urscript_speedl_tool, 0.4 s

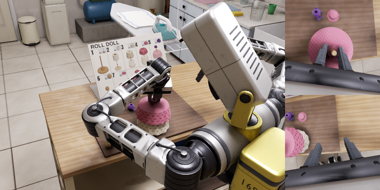R 279 569 1018, -22 90 37, 85 0 53, 58. L 64 634 940, -5 90 43, 100 0 10, 27. Camera 800, 1 55 84, 100 -2 0

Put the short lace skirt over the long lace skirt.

speedl(in_tool([0.000, 0.000, 0.000, 0.00, 0.00, 0.00]), a=5) # right
rq_move(120) # right
speedl(in_tool([-0.005, 0.000, 0.013, 0.00, 0.00, 0.00]), a=5) # left
rq_move(254) # left
